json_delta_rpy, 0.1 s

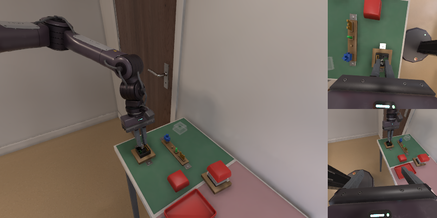R 359 -138 220, 12 75 -65, 99 -7 11, 110. L 470 201 72, 4 -20 -98, -98 -20 1, 12. Camera 373 -240 529, 32 76 -56, 93 -37 2

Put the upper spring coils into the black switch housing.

{"left": {"position": {"x": 0.8, "y": 0.6, "z": -2.8}, "grip": 0.08}}
